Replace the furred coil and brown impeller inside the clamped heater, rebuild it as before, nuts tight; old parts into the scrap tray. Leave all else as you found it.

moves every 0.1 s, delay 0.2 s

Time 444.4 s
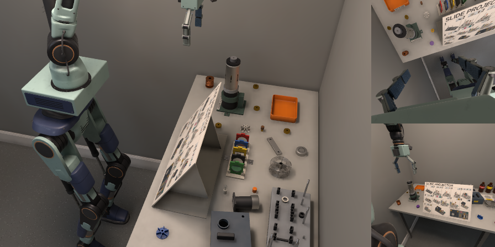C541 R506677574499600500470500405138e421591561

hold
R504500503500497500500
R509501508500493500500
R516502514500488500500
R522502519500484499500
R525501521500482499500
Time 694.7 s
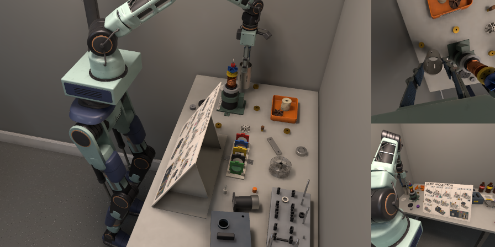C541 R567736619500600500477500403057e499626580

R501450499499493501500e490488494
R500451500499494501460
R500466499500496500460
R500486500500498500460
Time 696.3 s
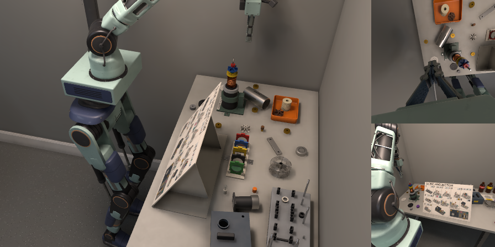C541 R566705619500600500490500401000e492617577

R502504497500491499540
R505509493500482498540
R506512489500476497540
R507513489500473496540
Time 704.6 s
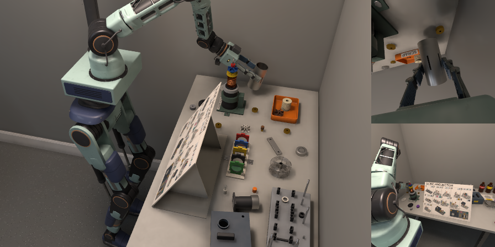C541 R578748615584551482521500598056e503636589

R484517503498502494500
R495514501500501498500
R500510499
R501507499
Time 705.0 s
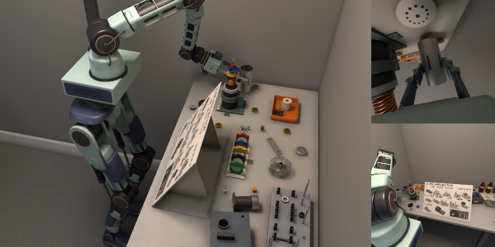C541 R566754619591535478524500597056e505649601

R500505500
R500505500
hold
hold
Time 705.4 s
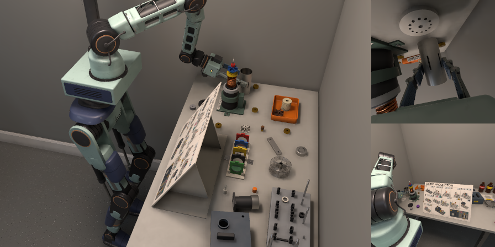C541 R566758618591535477524500597056e506653602

R500501500500500500520
R500500500
hold
hold
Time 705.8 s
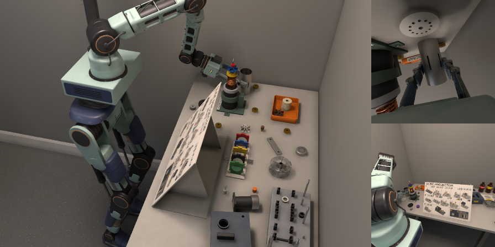C541 R566758619591534477524500597056e506653603

hold
hold
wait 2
R496494501501500502500
R492488502501501505500
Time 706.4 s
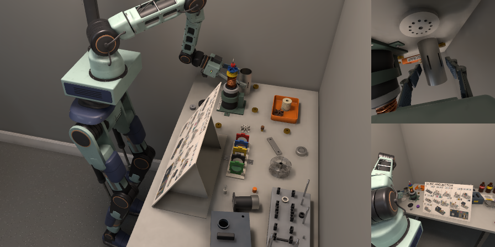C541 R566758619591534477524500597076e506653602

R494486501502502511500
R498487500504503515500
R501488500505503517500e494466471
R503489500505503518500
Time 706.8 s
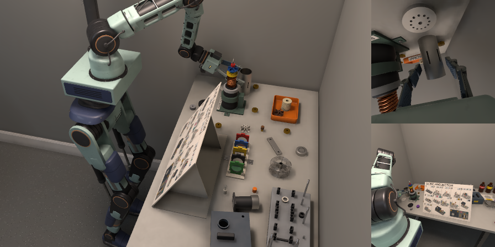C541 R564754619588542477526500597076e504645599

R504490499506503518500
R503490500506503518500
R503489500506503518500
R503489500506503517500
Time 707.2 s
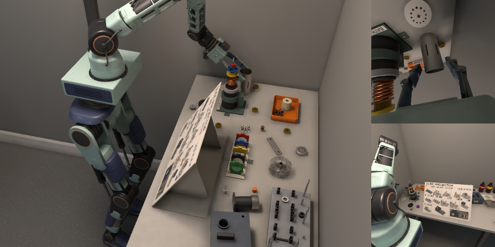C541 R565749619572565477531500595076e501632587

R504490499507503517500
R504490499507503517500
R504489498507503517500
R503490498507503517500e509512473
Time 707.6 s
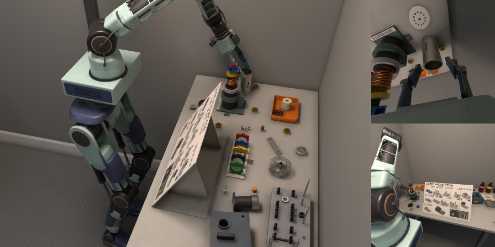C541 R566745619551584481535500594076e499625578

R503490499507503517500
R502490499508502517500
R502490500508502517500
R503491499507503516500
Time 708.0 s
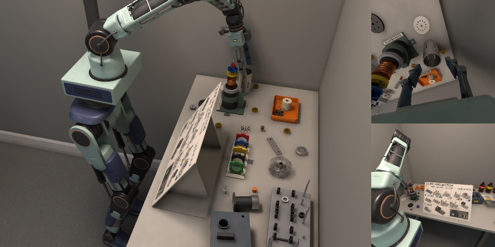C541 R567740618526596488540500592076e502630567

R502497499505502512500
R501501499504501508500
R500502500502501504500
hold
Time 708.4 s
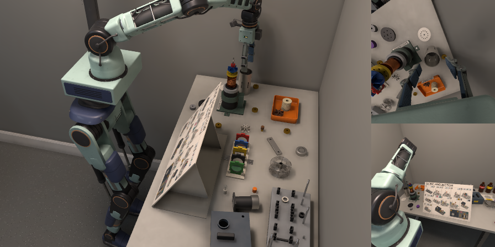C541 R568737618502600499543500590077e507639562

hold
hold
hold
R499507500
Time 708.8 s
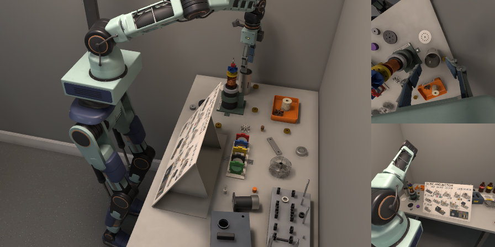C541 R568737618500600500544500590076e507640562

R497514500
R497520500
R499521500
R500517500
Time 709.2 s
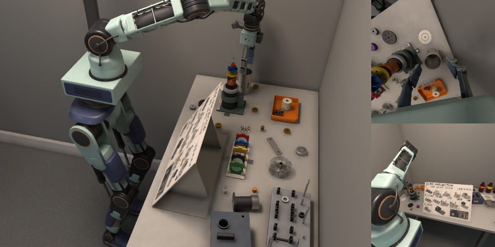C541 R568740618500600500544500590076e507641562

R500510500
hold
R500502500
hold
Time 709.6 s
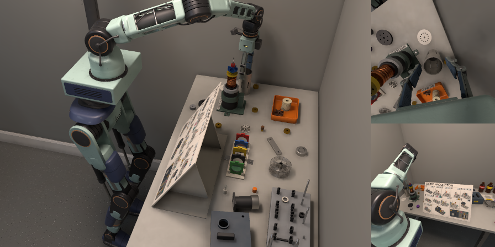C541 R567747618500600500544500590076e509644562

R500500500500500500460
R500499500500500500460
R500500500500500500460
R500500500500500500460
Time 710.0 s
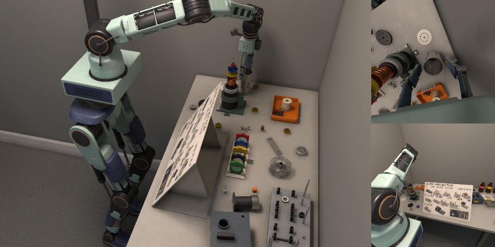C541 R567748618500600500544500590074e509644562

R500500500500500500490
R500500499500500500490
R500500499500500500490
hold
